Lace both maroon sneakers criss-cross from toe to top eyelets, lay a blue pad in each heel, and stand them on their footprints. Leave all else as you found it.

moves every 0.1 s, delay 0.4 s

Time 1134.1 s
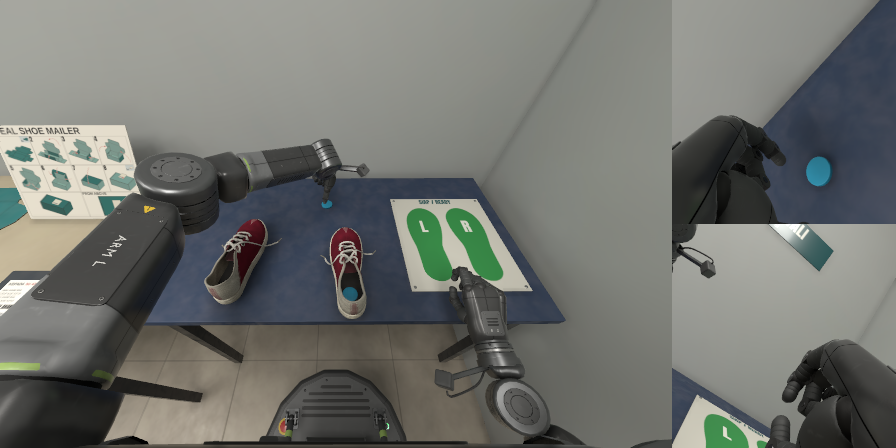C549 R568620310499555584498416555005t518532607i518561608m506543574r490540566l479539559e613601192 L492626392486599501493500400038t515490625i515417625m506457574r490460566l478461560e444558312 E500546

Re449516490
Re460511495
hold
hold
hold
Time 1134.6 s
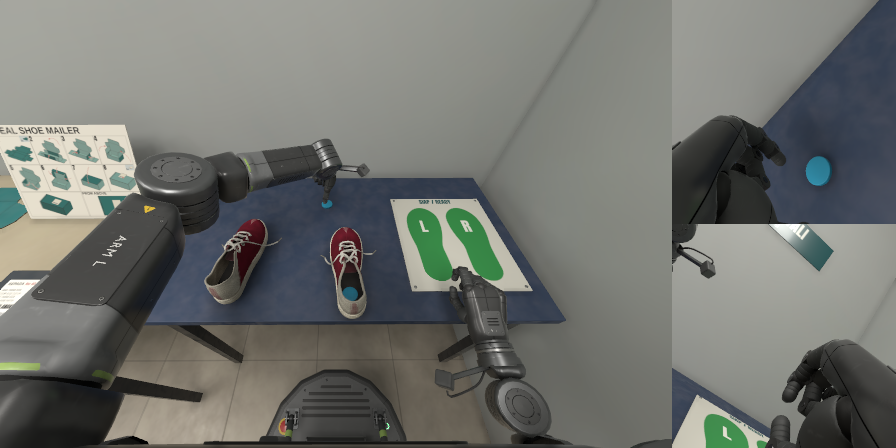C549 R568619310499554584498416554005t518532607i518561608m506543574r490540566l479539559e589610181 L493626392486599501493500400038t515490625i515417625m506457574r490460566l478461560e444558312 E500546

hold
hold
hold
L497499499 B500499499
L494499499500499500500 B500498498
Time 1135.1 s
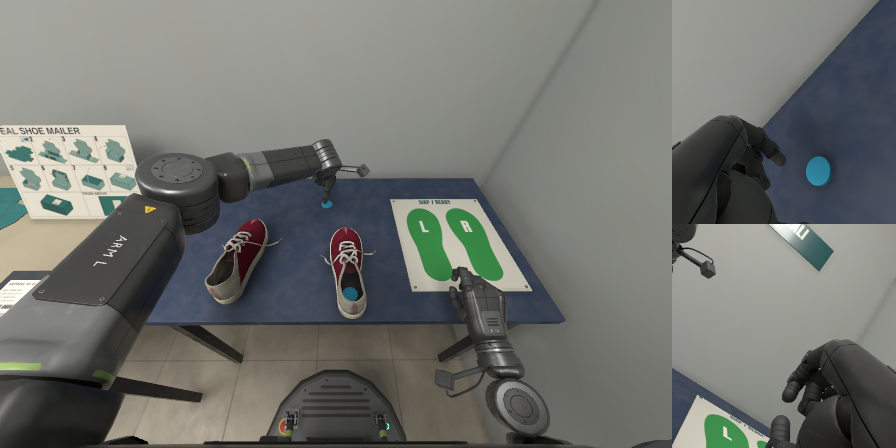C549 R568620310499555584498416555005t518532607i518561608m506543574r490540566l479539559e579613179 L493626392486599501493500400038t515490625i515417625m506457574r490460566l478461560e444558312 E500546

L490499499 B501497496
L488499499500499500500 B501495495
L485500499500499500500 B501494493
L481500498500498500500 B501493492
L479499497500498500500 B502492491
L474499497500497500500 B502490489
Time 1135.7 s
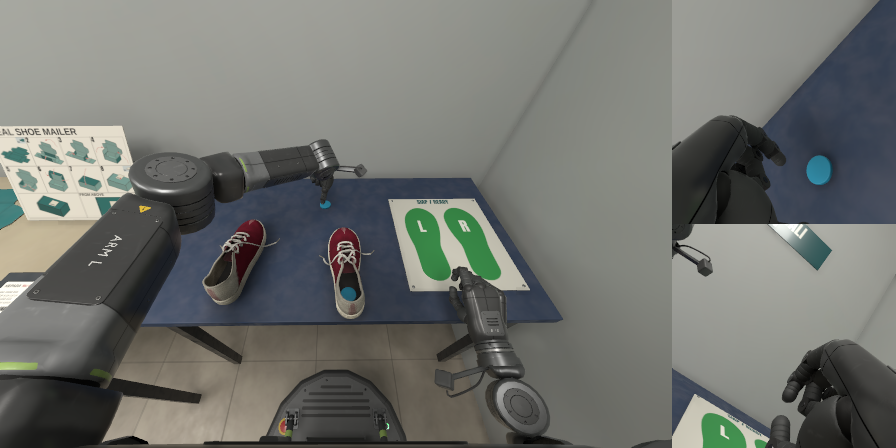C549 R568620310499554584498416554005t518532607i518561608m506543574r490540566l479539559e579613180 L490626392486599501494500400038t515490625i515417625m506457574r490460566l478461560e442558312 E500546

L473500496500497500500e478494497 B502489488
L471500495500497500500e476493496 B502488487
L468499495500497500500e475494495 B502487486
L466499494500497500500e473496493 B502487485
Re502499500 L464499493500497500500e472496492 B502486484
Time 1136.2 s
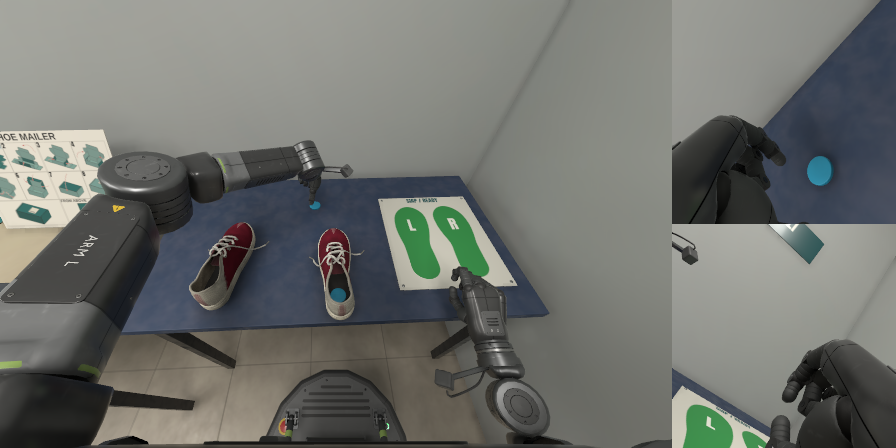C549 R568620310499554584498416554005t518532607i518561608m506543574r490540566l479539559e579613180 L480626390486599500497500400038t515490625i515417625m506457574r490460566l478461560e433557310 E500546

L463500492499496500500e472496491 B502485483
Re498501500 L461500492499496500500 B502484482
L461499491500496500500 B503484482
L461499490500496500500 B503484482
L460500490500496500500 B503483482
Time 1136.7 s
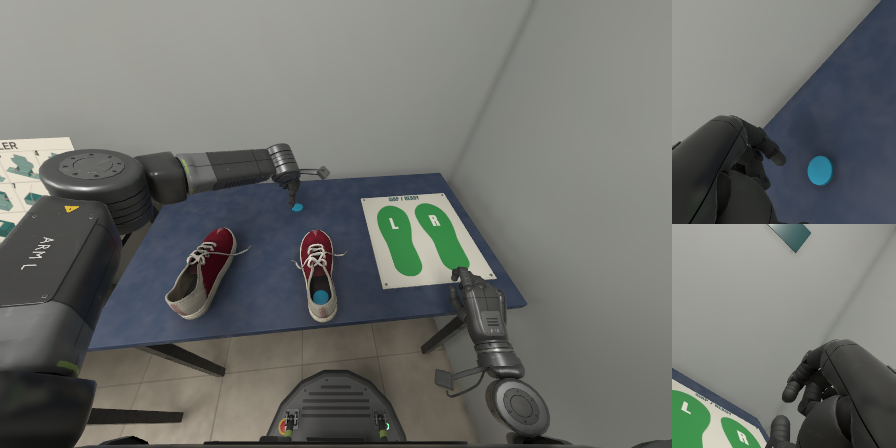C549 R568620310499555584498416555005t518532607i518561608m506543574r490540566l479539559e579613180 L464626387486599500503500400038t515490625i515417625m506457574r490460566l478461560e419554307 E500546

L459500489500496500500 B502483482
L459499488500496500500e473496483 B502483481
Re499500500 L460499487499496500500e475495482 B503484481
L460499487499495500500e475496481 B503484481
L461500487500495500500e476499481 B503484482
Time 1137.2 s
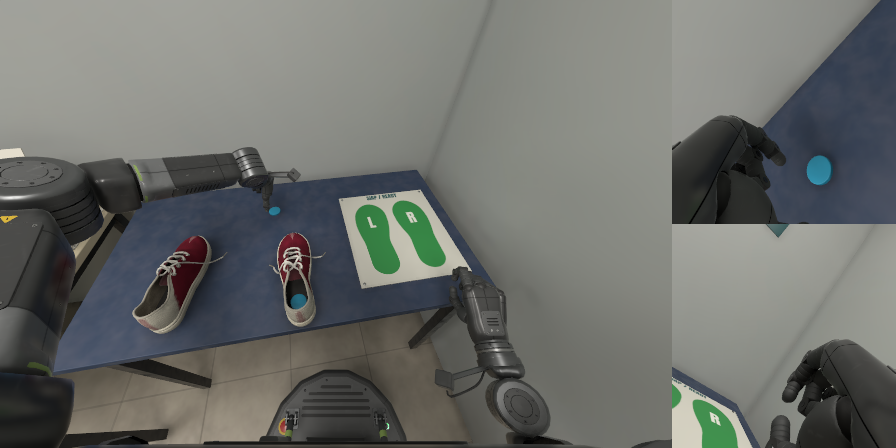C549 R568619310499554584498416554005t518532607i518561608m506543574r490540566l479539559e579613180 L444626382486599499510500401038t515490625i515417625m506457574r490460566l478461560e405553300 E500546

L462500487500496500500e477499480 B502484482
L464499487500496500500e479499480 B502484483
L466500487500497500500e481499481 B502485484
L468499487500497501500 B503486485
L469500488499497500500 B503487485
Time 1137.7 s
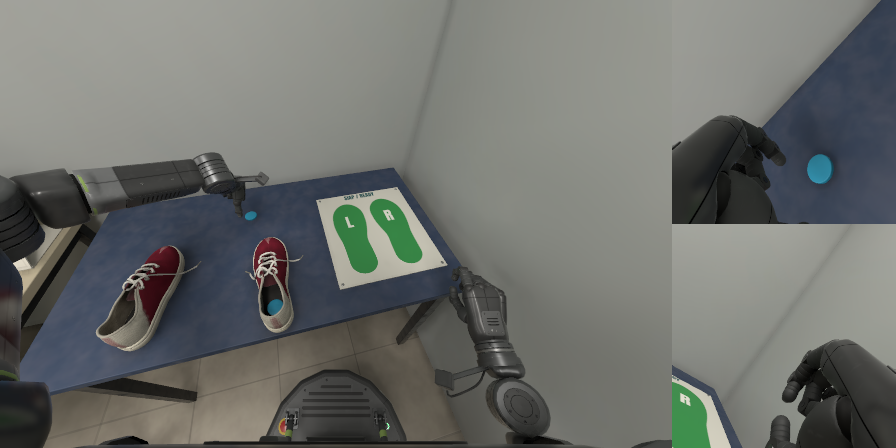C549 R569619310499554584498416554005t518532607i518561608m506543574r490540566l479539559e578614179 L424626375487599498518500402038t515490625i515417625m506457574r490460566l478461560e392551290 E500546

L470499488499497500500 B502488486
L474499489500497500500 B502489487
L477499489500497500500 B502490489
L480500491500497500500 B501491490
L482500492 B501492491
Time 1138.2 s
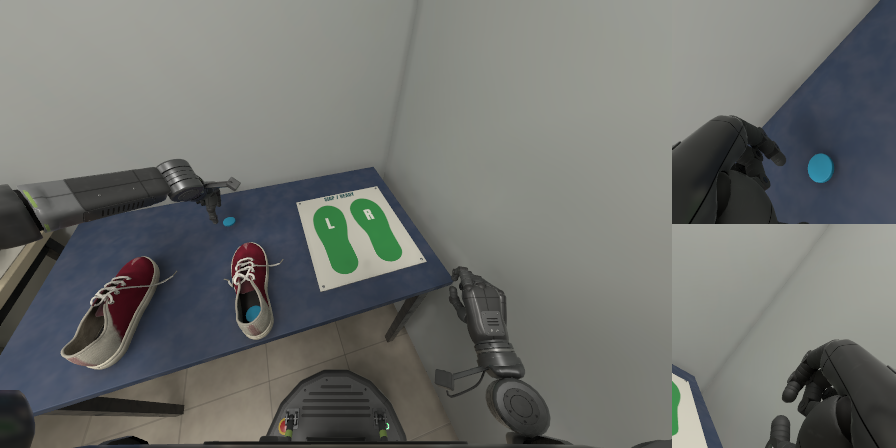C549 R568619310499554584498416554005t518532607i518561608m506543574r490540566l479539559e578613180 L407626368487599497523500403038t515490625i515417625m506457574r490460566l478461560e383551281 E500546

L485499493500499500500 B501493492
L488499494500499500500 B501494494
L491500496 B501496495
L494499497500499500500 B501497496
L496500499
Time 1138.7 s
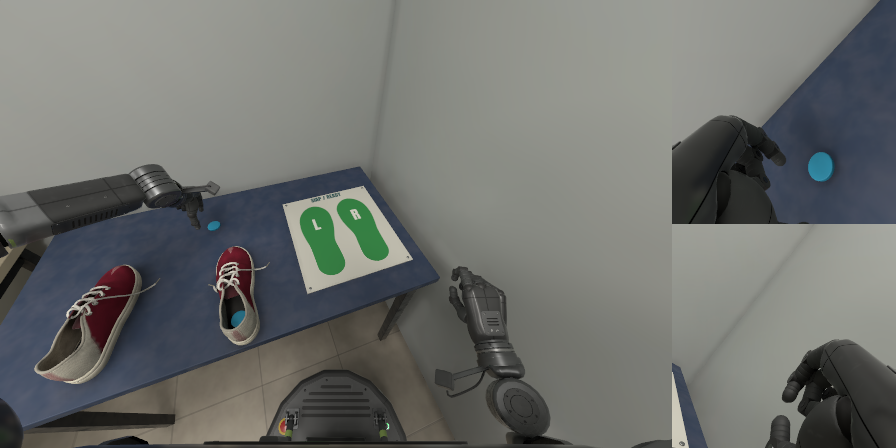C549 R568619310499554584498416554005t518532607i518561608m506543574r490540566l479539559e578613180 L396626363487599496527500404038t515490625i515417625m506457574r490460566l478461560e378552273 E500546

hold
hold
hold
hold
hold
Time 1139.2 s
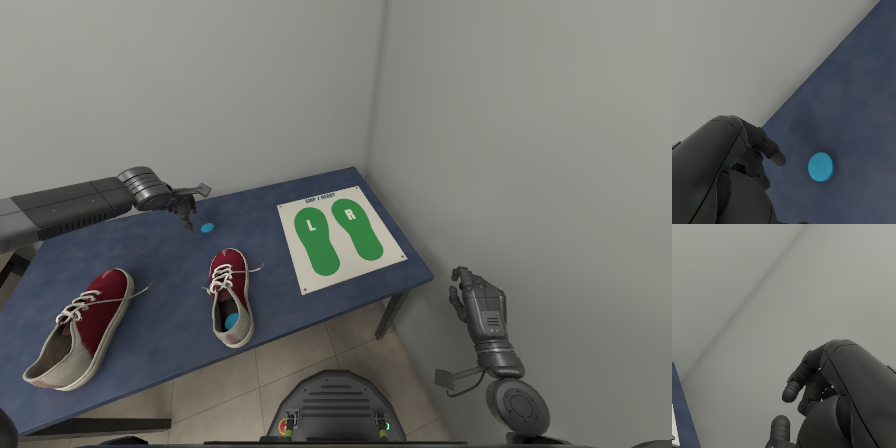C549 R568619310499554584498416554005t518532607i518561608m506543574r490540566l479539559e579613179 L393626361487599496529500404038t515490625i515417625m506457574r490460566l478461560e376552270 E500546

E507500
E530500
E561500
E588500
E597500
E584500
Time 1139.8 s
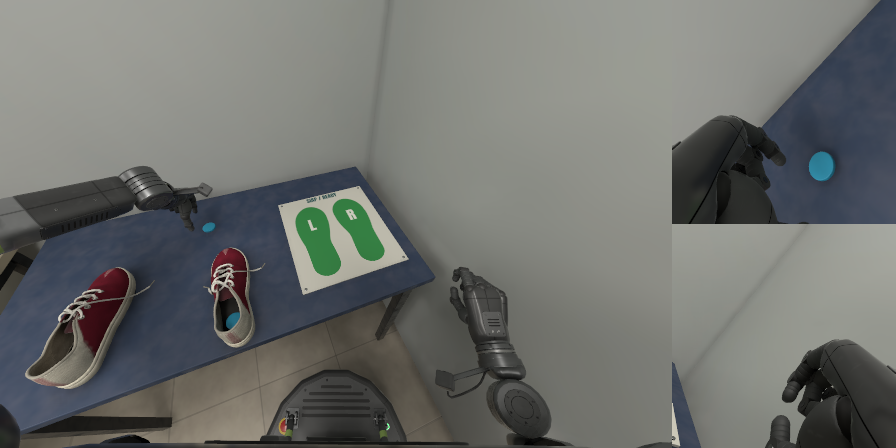C549 R570619309500554584499416554005t518532607i518561608m506543574r490540566l479539559e578613178 L395626362487599496527500404038t515490625i515417625m506457574r490460566l478461560e377552272 E501546

E553500
hold
hold
hold
hold
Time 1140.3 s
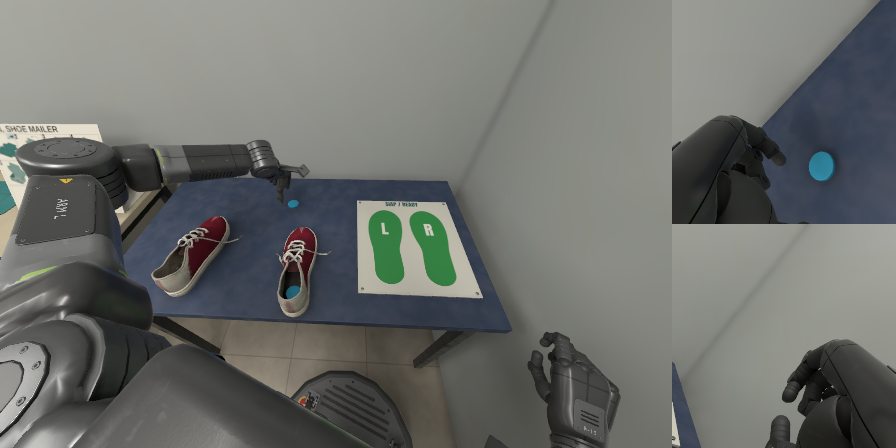C549 R597619274535554576522416550005t518532607i518561608m506543574r490540566l479539559e550614152 L460626396487599502485500401038t515490625i515417625m506457574r490460566l478461560e406552321 E525546

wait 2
L503508508
L505517517
L507525524
L508527527
L507524523
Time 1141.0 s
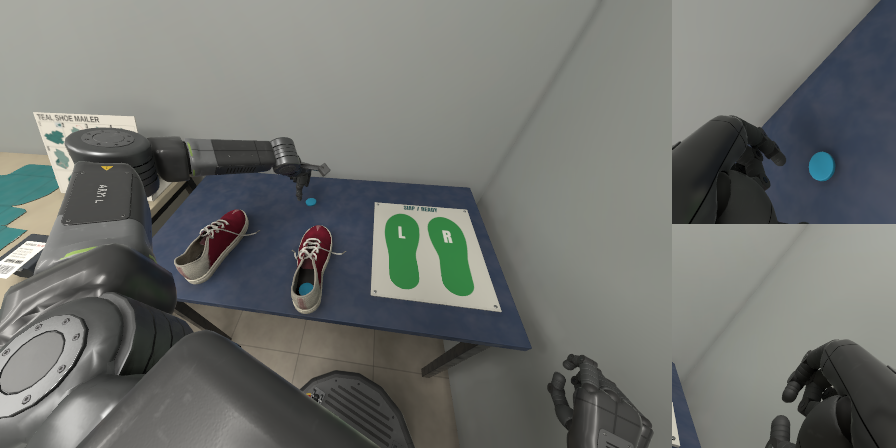C549 R599620269539554574525416549005t518532607i518561608m506543574r490540566l479539559e546614150 L469626398487599503479500402038t515490625i515417625m506457574r490460566l478461560e412552326 E529546

L505517517
L503508509
hold
hold
hold
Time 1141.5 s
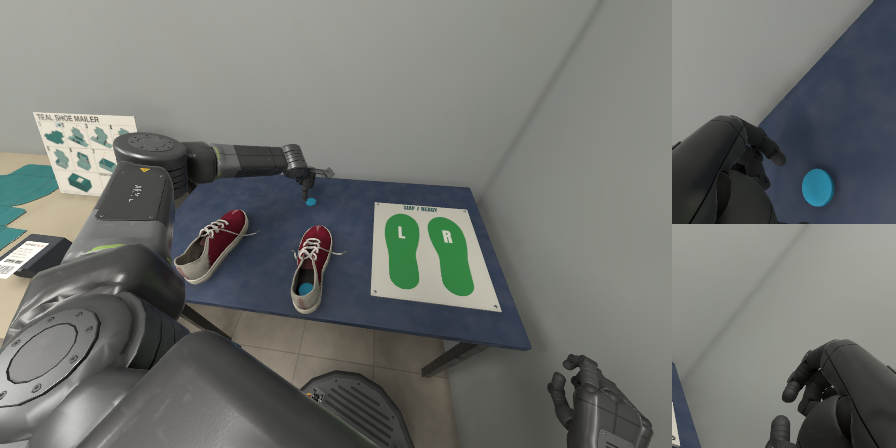C549 R599620269539554574525416549005t518532607i518561608m506543574r490540566l479539559e546614149 L472637408487599502479499402038t515490625i515417625m506457574r490460566l478461560e422557331 E529546

hold
hold
hold
L502500499
hold
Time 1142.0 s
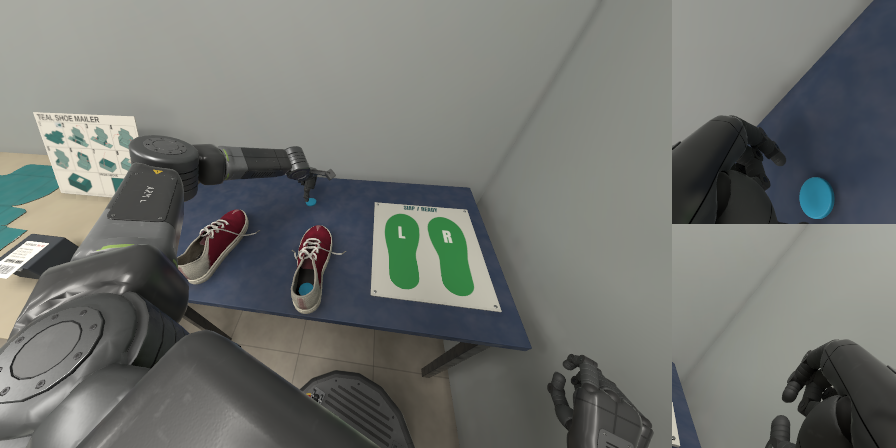C549 R599620269539554574525416549005t518532607i518561608m506543574r490540566l479539559e546614149 L472639411487599503479500402038t515490625i515417625m506457574r490460566l478461560e425559332 E529546

hold
L501499500
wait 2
L500512500
L499524500
L500527500e509510502
L501518500
L501509500
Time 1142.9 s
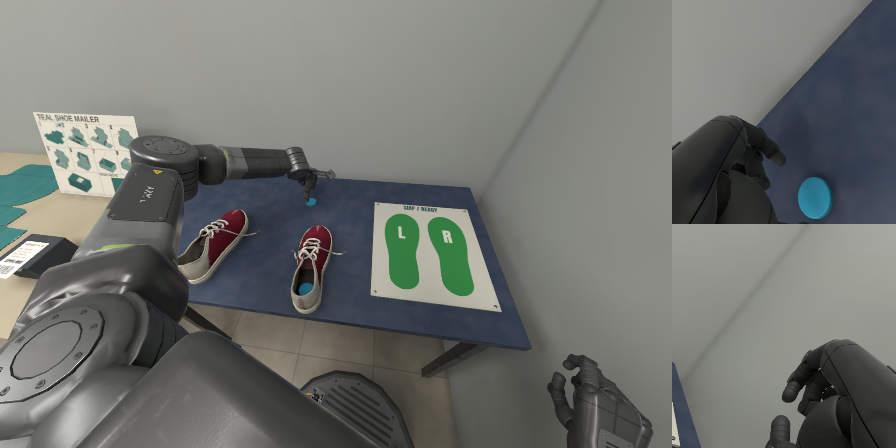C549 R599620269539554574525416549005t518532607i518561608m506543574r490540566l479539559e546614149 L472640410487599503479500402038t515490625i515417625m506457574r490460566l478461560e425559333 E529546

hold
hold
Lt500496500i500503500
Lt500493500i500506500
Lt500494500
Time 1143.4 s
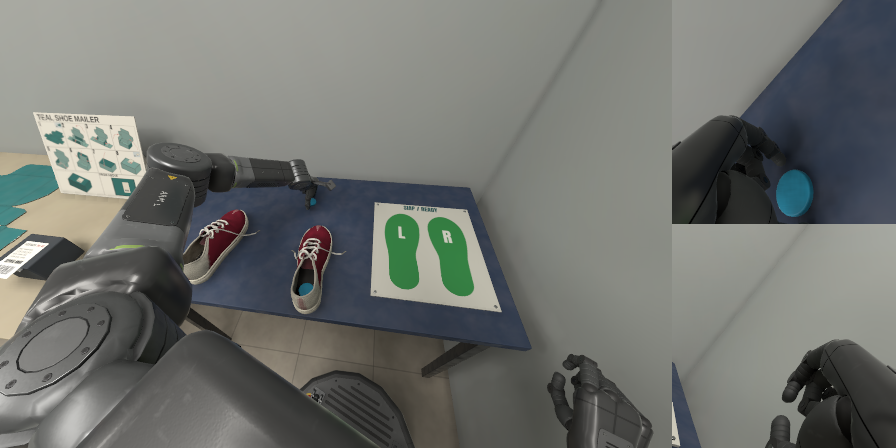C549 R599620269539554574525416549005t518532607i518561608m506543574r490540566l479539559e546614149 L472649410487599503479500402038t515490625i515417625m506457574r490460566l478461560e428563333 E529546

Lt500495500i500505500
Li500505500
Lt501496500
Lt501496500i500504500
Lt501495500i500504500
Li500504500
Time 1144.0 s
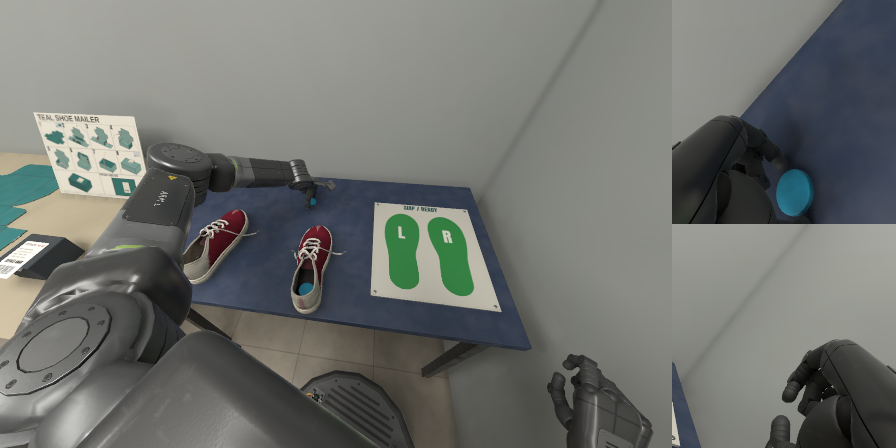C549 R599620269539554574525416549005t518532607i518561608m506543574r490540566l479539559e546614150 L472649411487599503479500402031t515485625i515422625m506457574r490460566l478461560e428563333 E529546

Lt500495500i500504500
Lt500495500i500504500
Lt500498500i500501500
Lt501494499i501506499m500500498r500500498l501500498
Lm500500497r500500497l501500497
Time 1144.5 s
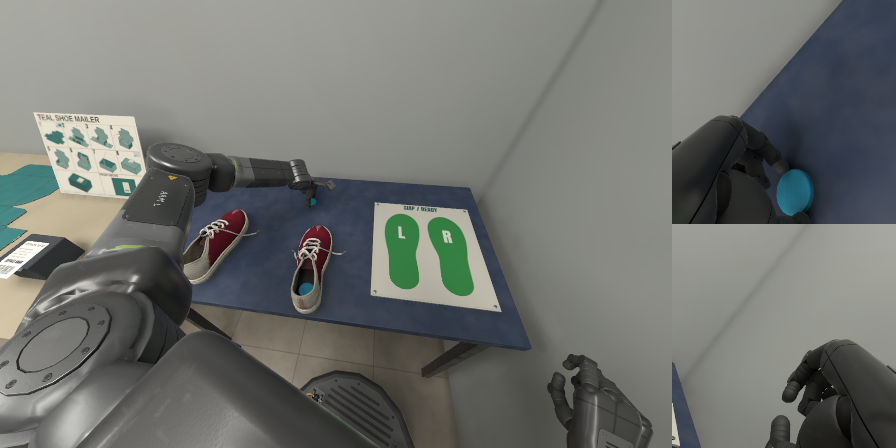C549 R599620269539554574525416549005t518532607i518561608m506543574r490540566l479539559e546614150 L472649411487599503479500402024t515481625i515428625m506457574r490460566l478461560e428563333 E529546

Lt501493499i501507499m500500497
Lm500500497r500500497l500500497
Lm500500497r500500497
Lm500500497l500500498
hold
Lt501493499m500499498r500499498l500499498
L501492500
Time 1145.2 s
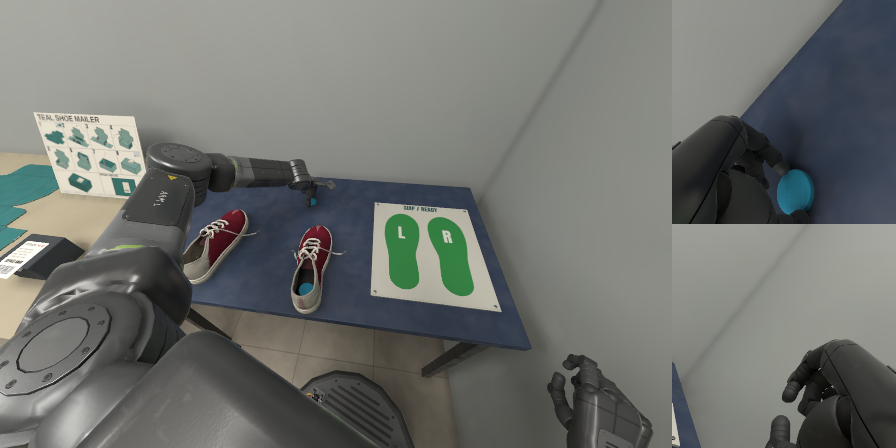C549 R599620269539554574525416549005t518532607i518561608m506543574r490540566l479539559e546614150 L472649411487599503479500402021t515479625i515429625m506456570r490460562l479461556e428563333 E529546

L501477500
L498461497
L491453491
L482453483e465477485
L474458475e459480479
L468466469e455486473
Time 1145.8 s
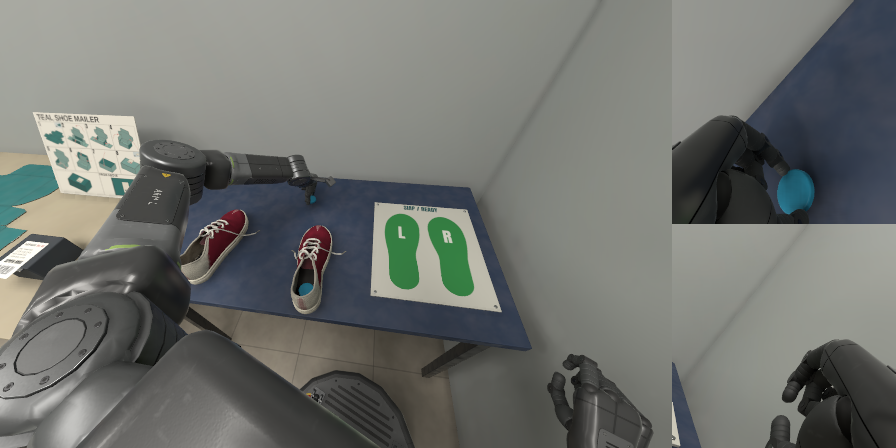C549 R599620269539554574525416549005t518532607i518561608m506543574r490540566l479539559e546614149 L472644410487599503479500402022t515479625i515429625m506455567r490459559l478460554e426561333 E529546

L464471466
L463480464499501501500
L461488463498501501500
L460495462497501501500
L460499461497501501500
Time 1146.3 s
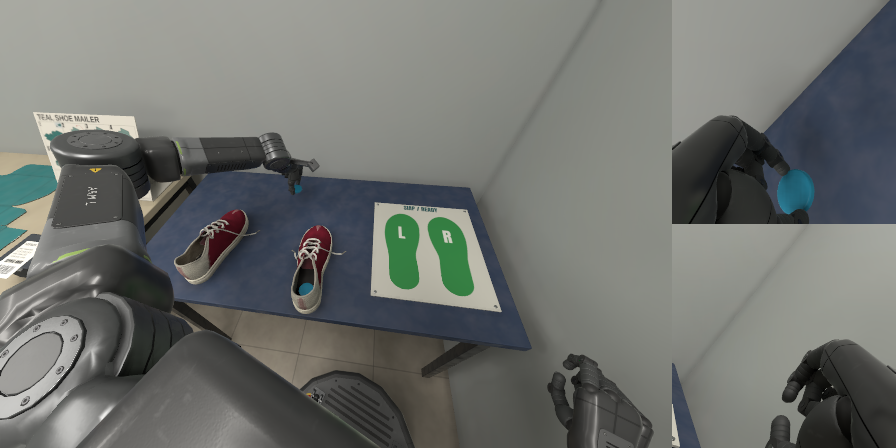C549 R599620269539554574524416549005t518532607i518561608m506543574r490540566l479539559e546614149 L460623399487599503479500402022t515479625i515429625m506455567r490459559l478460553e409552324 E529546

L460500461498501502500
L460500461498501502500
L460500461497501502500e475514447
L460500461497501502500
L461500462498501501500
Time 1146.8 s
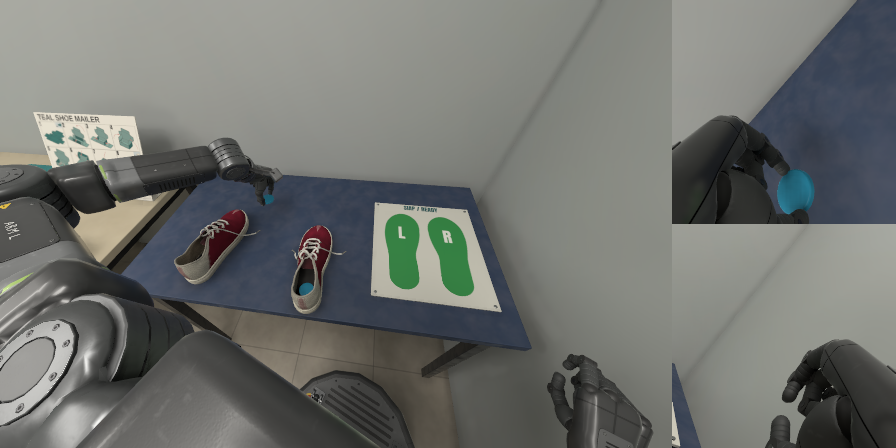C549 R599620269539554574525416549005t518532607i518561608m506543574r490540566l479539559e547614149 L441619380486599501478498403022t515479625i515429625m506455567r490459559l478460553e389554304 E529546

L460500462498501501500
L459500461497501502500e490509442
L460500462497502502500e494508443
Re499500500 L461501462e498505444
L461502462498501501500e501501445
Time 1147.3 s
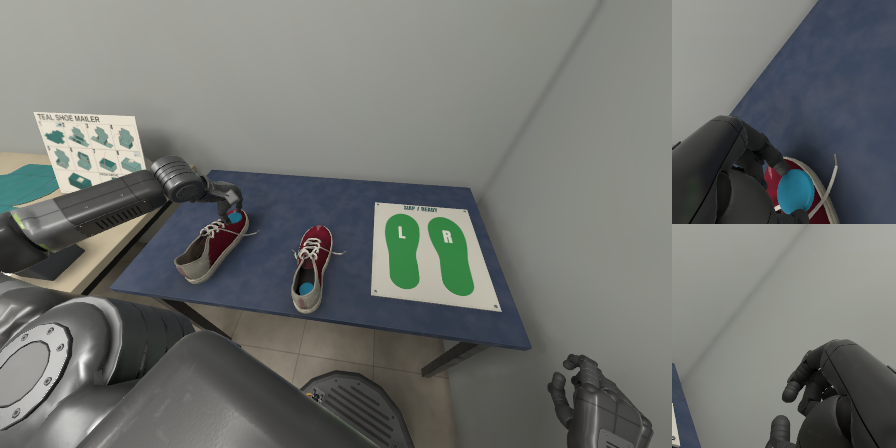C549 R599620269539554574525416548005t518532607i518561608m506543574r490540566l479539559e546614150 L420619360483599498476494403022t515479625i515429625m506455567r490459559l478460553e377560278 E529546

L469508470498501501500e503500458
L483519483e503502479
L495521495
L500513500
hold
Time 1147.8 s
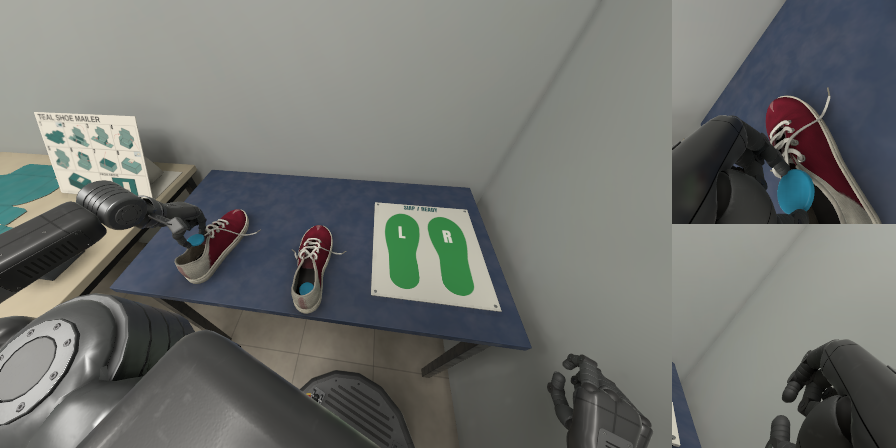C549 R600620269539554574525416548005t518532607i518561608m506543574r490540566l479539559e547614150 L400620340481598496474491404022t515479625i515429625m506455567r490459559l478460553e375563250 E529546

L502499500
hold
hold
hold
L502499502
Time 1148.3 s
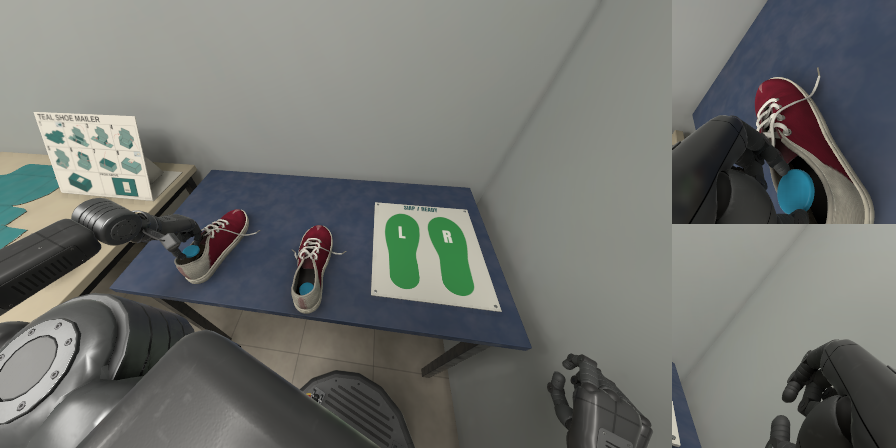C549 R600620269539554574525416549005t518532607i518561608m506543574r490540566l479539559e546614150 L397626337481598495474490404022t515479625i515429625m506455567r490459559l478460553e375564244 E529546

hold
hold
hold
L500510500500500501500
L500521500
L499524501
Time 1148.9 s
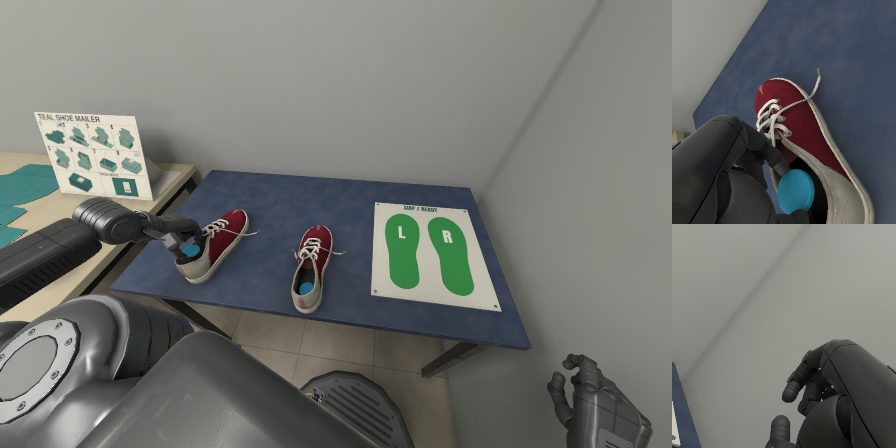C549 R600620269539554574525416549005t518532607i518561608m506543574r490540566l479539559e546614150 L398626338481598495474490404022t515479625i515429625m506455567r490459559l478460553e375564245 E529546

L498520502e501507501
L497518501
L498516501t500495499i500504499r500499500
L499510501t500498500i500501500r500499500
Lt500501500i500499500r500501500
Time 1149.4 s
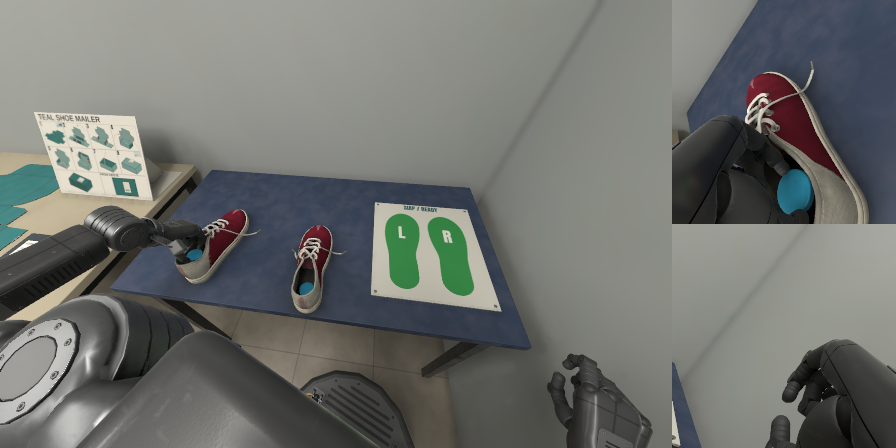C549 R600620269539554574525416549005t518532607i518561608m506543574r490540566l479539559e546614150 L397633338480598495474489404022t515479625i515429625m506455567r490459559l478460553e375564246 E529546

Lt500501500i500498500r500501500
Lt500502500i500498500
Lt500502500i500497500
Lt500505500i500494500m500500501r500500501l500500501
Li500493500m500501504r500500504l500501503
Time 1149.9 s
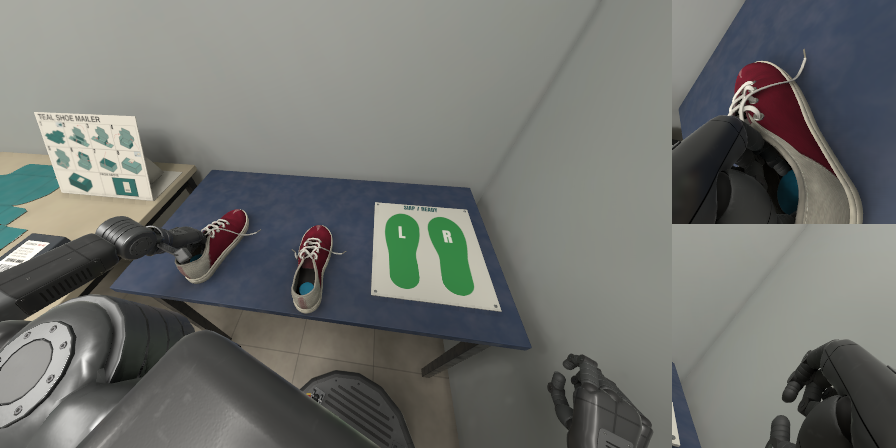C549 R600620269539554574525416548005t518532607i518561608m506543574r490540566l479539559e546614150 L396639338480598495474490404023t515480625i515428626m506455567r490459559l478460553e375566247 E529546

Li500494500m500501505r500500505l500501504
L502500500i500495500m500501505r500500506l501501504
Lt501504499r499499506
Lt501505499m500500502r499500505
Lm500499502r499499505l500500501
Lt500507500i499498500m500499502l500500501
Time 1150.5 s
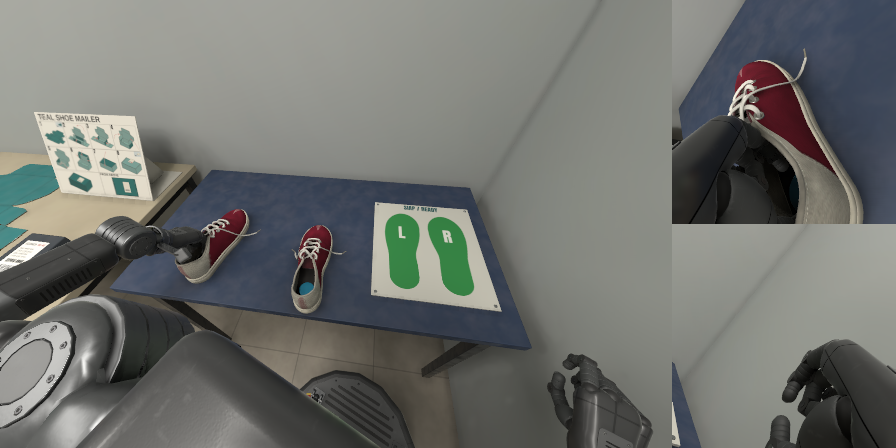C549 R600620269539554574525416548005t518532607i518561608m506543574r490540566l479539559e546614150 L396639338480598495474490404027t515482625i515424625m506456570r491460562l478461556e375566247 E529546

Lt500508500m500499503
hold
Lt501509500i500499500
Lt501510501m500498502r500499501
L501497500r500499500
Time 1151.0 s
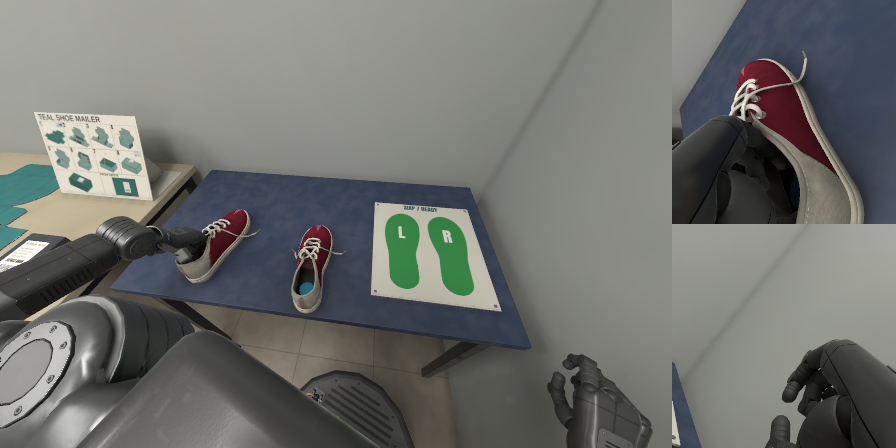C549 R599620269539554574525416549005t518532607i518561608m506543574r490540566l479539559e546614150 L396639338480598495474490404026t515481624i515421625m506457573r490460568l479461559e375566247 E529546

L502488499499499500500t502510500i500499500m500497502
L504476499t502509500i500500501
L505464499i500500501r499499499e500494492
L505460500500501499500t501511499i500492500r500500498e501494493
L504463503499506499500t500510499i500485499m500500499e500493497
L503471505498512499500t499509500i500485499m500501499
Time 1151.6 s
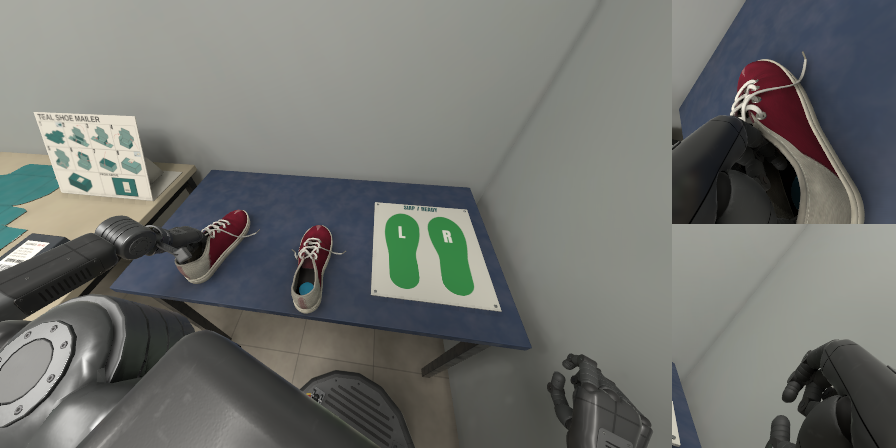C549 R599620269539554574524416549005t518532607i518561608m506543574r490540566l479539559e546614150 L396638338480598494474489404030t514485625i515422625m506457575r490459568l479461559e375566247 E529546

L503482508498517498500t499510501i500485500r500501499
L503491508499519497500t499512500i500486500m500501499
L503496508499519497500t500511498i500488498
L503498508499519498500
L503498508498519498500t500503499
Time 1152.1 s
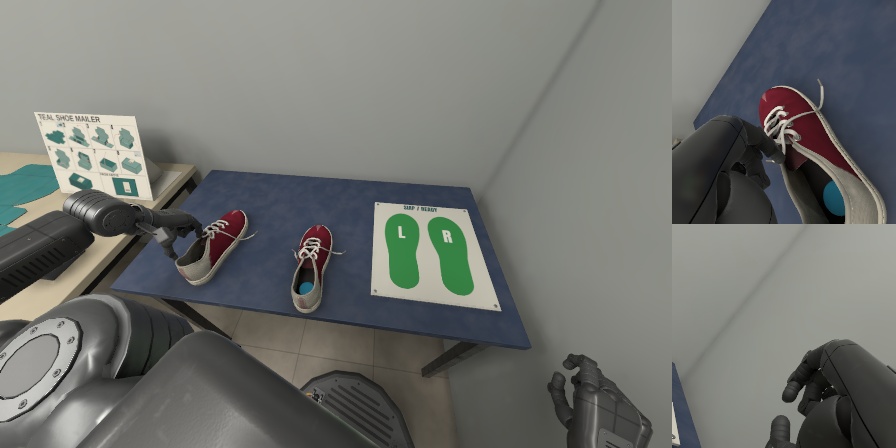C549 R599620269539554574525416549005t518532607i518561608m506543574r490540566l479539559e546614151 L397621338481598495467489406050t516498624i515411625m506455575r490459567l479461559e375562246 E529546

L503499508498520497500e500507514
L503499508499520497500
L503499508499520497500
L503498508499520498500
L503498509499520498500
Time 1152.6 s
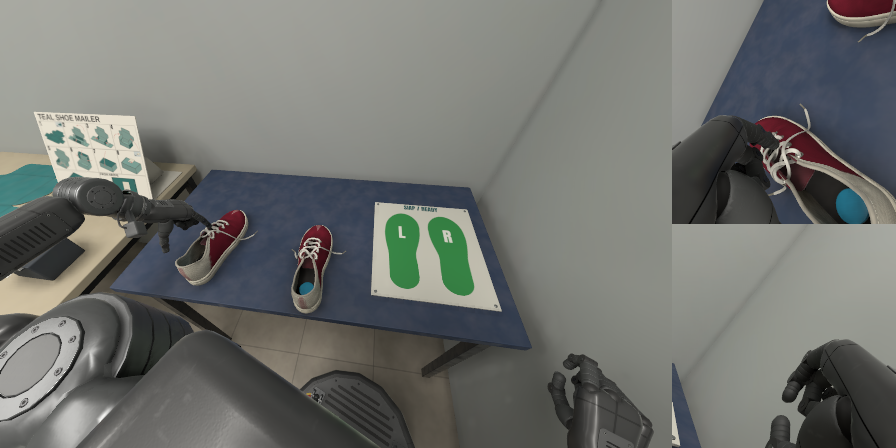C549 R600619269539554574525416548005t518532607i518561608m506543574r490540566l479539559e546614151 L398619342484599498438489423071t515512623i515395623m506456574r490460566l479461559e374561251 E529546

L503498508498519498500
L503499508498519498500
L503499508499519498500
L503498508499520497500
L503498508498520497500
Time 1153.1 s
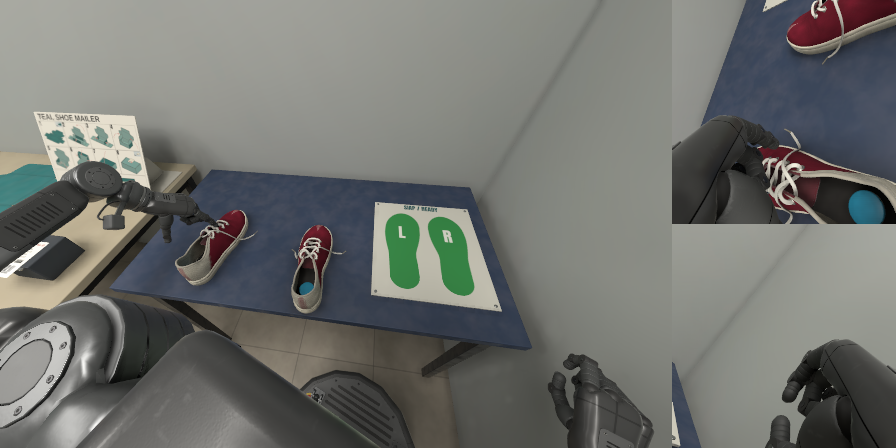C549 R600619269539554574525416548005t518532607i518561608m506543574r490540566l479539559e546614150 L400618346489599501415491449072t515512623i515394623m506456574r490460566l479461559e374563261 E529546

L503498509498519498500
L503499509499519498500
L503499508499519498500
L503499508498519498500
L503498508498518498500
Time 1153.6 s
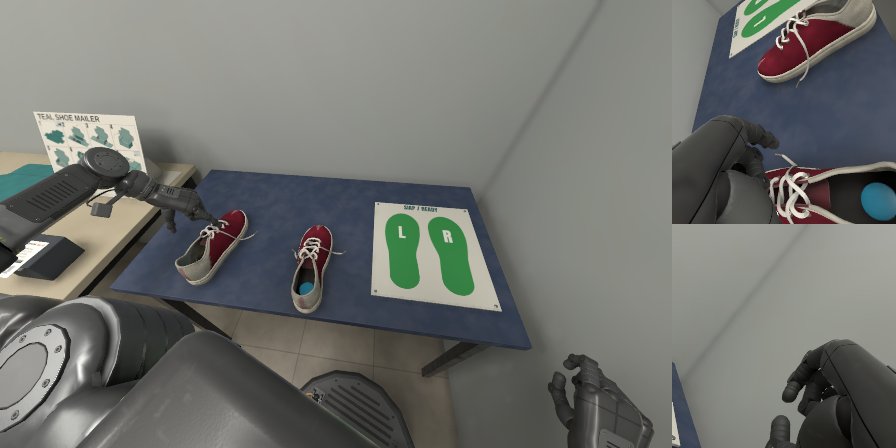C549 R600619269539554574525416549005t518532607i518561608m506543574r490540566l479539559e546614150 L401618350494600501402495480072t515512623i515394623m506456574r490460566l479461559e376562273 E529546

L503499506499515498500
L502499505499510499500
L501499503499507500500
L501499502499505500500
hold
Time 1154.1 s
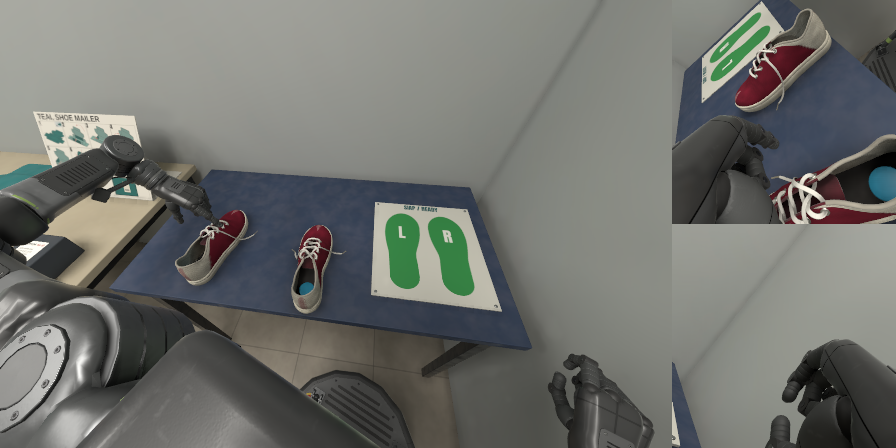C549 R600619269539554574525416549005t518532607i518561608m506543574r490540566l479539559e546614150 L402618354499600500401499513072t515512623i515394623m506456574r490460566l479461559e379558286 E529546

hold
hold
hold
hold
hold
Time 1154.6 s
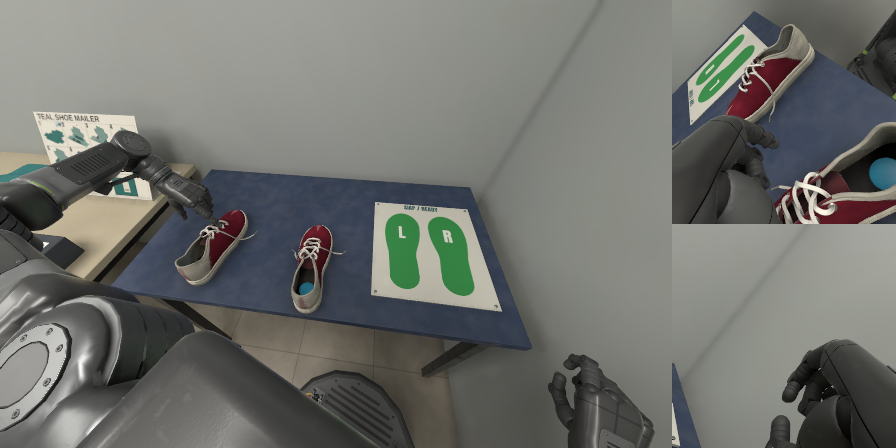C549 R599619269539554574525416549005t518532607i518561608m506543574r490540566l479539559e546614150 L402618355500600499403500526072t515512623i515394623m506456574r490460566l479461559e381557291 E529546

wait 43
Li501500500
Li502500500m500500509r500500503l500500501
Li504500500m499492529r500501521l501503511
Li505500501m498464547r498478548l499493536
Lm498441540r496447551l494462547
Lm499447520r497435532l491434530
Lm500472504r500458509l493446509
Lm500489499r501482499l498470494
Lr501492499l501490495
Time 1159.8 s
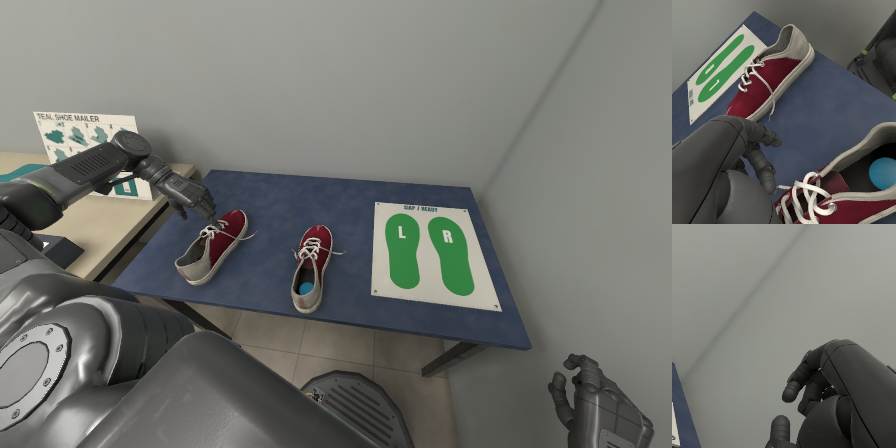C549 R600619269539554574525416549005t518532607i518561608m506543574r490540566l479539559e546614150 L402618355500600499403500525081t515512623i520394624m505438615r489453603l480462585e381557291 E529546

Lr500494499
Lm500499500
hold
L502500500
L502512500
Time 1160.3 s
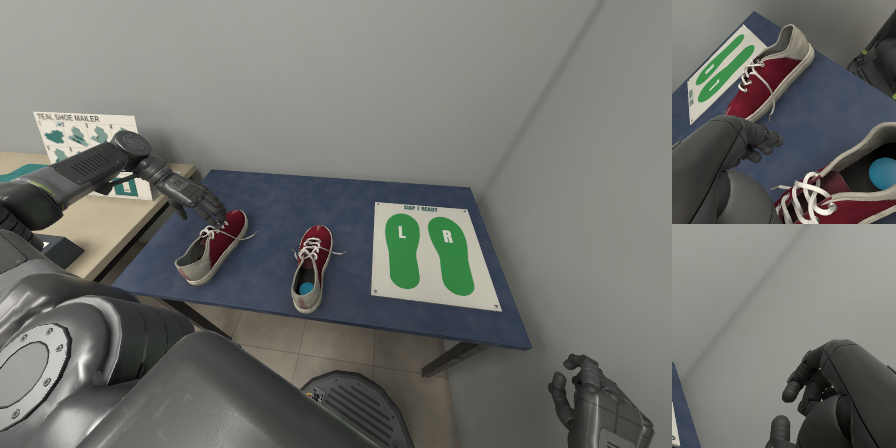C549 R600619269539554574525416549005t518532607i518561608m506543574r490540566l479539559e546614150 L402618355500600499403500525096t515512623i521395624m504394625r488395622l471397603e381557291 E529546

L503526499501499500500
L503536498
L503538498501499500500
L502535499
L501530500
L501525500
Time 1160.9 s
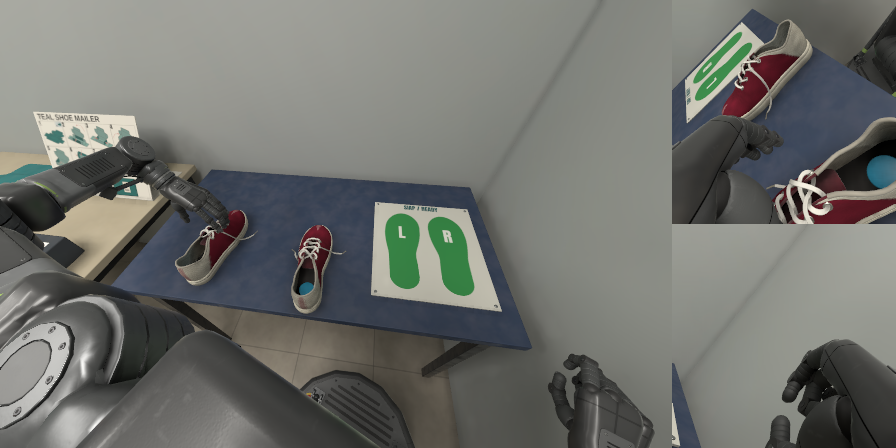C549 R599619269539554574525416549005t518532607i518561608m506543574r490540566l479539559e546614150 L402623355500600499403500525096t515512623i521395624m504394625r488393622l472396602e382557292 E529546

L501521500
L502514500
hold
hold
Lt500493502i500502501m500503500r500502500l500501501
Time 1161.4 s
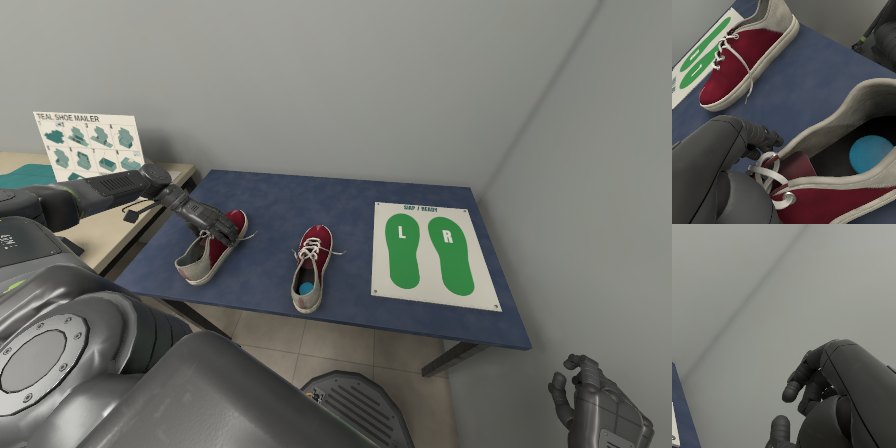C549 R600619269539554574525416549005t518532607i518561608m506543574r490540566l479539559e546614150 L403640354500600500403500524096t515512623i521395624m504394625r488393622l472396602e384557297 E529546

Lt500490501i500505501m500505500r500505500l500503502
Lt500491501m500505500
Lt500495500i500506500m500505500r500504500
Lt500495500i500505500m500505500r500505500l500503502
Lt500495500i500505500m500505500l500504502
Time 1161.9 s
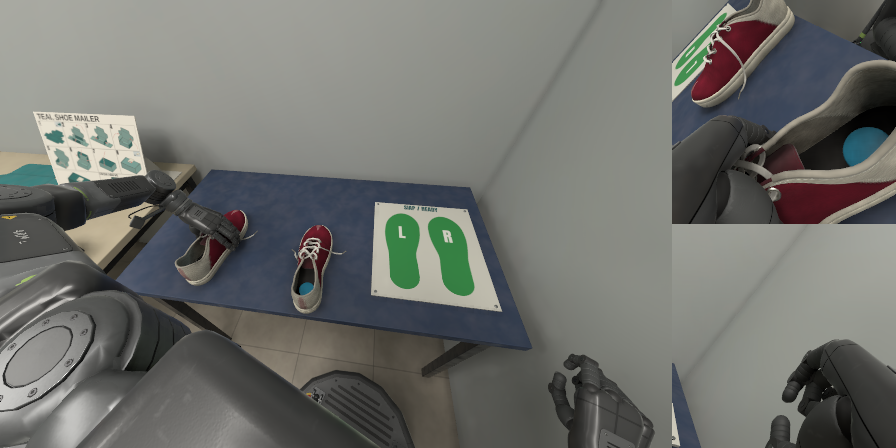C549 R599619269539554574525416549005t518532607i518561608m506543574r490540566l479539559e546614150 L403643354500600500403500524096t515511623i521395624m504394625r488394622l472396602e385557299 E529546

Lt500495500i500505500m500505500r500505500
Lt500501500i500505500m500505500r500505500l500502501
Lt500501500i501505500m500505500r500505500l500502501
Li501505500m500505500r500505500l500502501
Li500505500m500505500r500505500l500503501
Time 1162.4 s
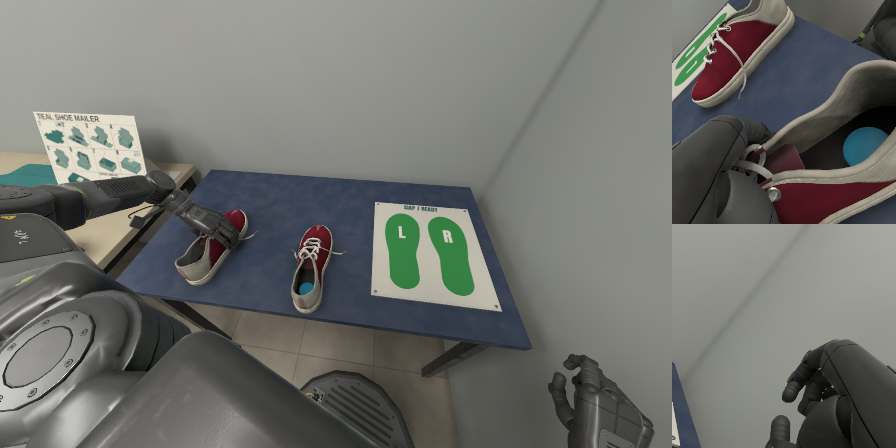C549 R599619269539554574525416549005t518532607i518561608m506543574r490540566l479539559e546614150 L403643354500600500403500524081t515500624i521404625m504403625r488402622l472401605e385557299 E529546

Li500505500m500500501r500505500l501504502
L500499501500499500500t500489501i500505500m500502500r500508500l501508502
Lt500487501m500502500
Lt500486501i500505501m500503500r500501500l500505501
L501499500t500485501m500503500r500502500
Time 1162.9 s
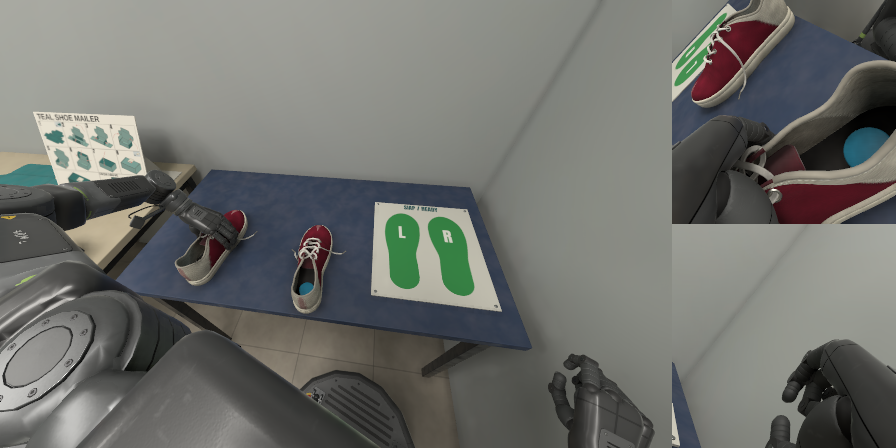C549 R599619269539554574525416549005t518532607i518561608m506543574r490540566l479539559e546614150 L403643354500600500403500524077t515501624i521411625m504409625r488407622l472405607e385557299 E529546

Lt500484501i500506500
Lt500483501i500507500m500504500r500502500
Lt500482500i500508499
Lt500480500i500508500l500502501
Lt500479500i500509500
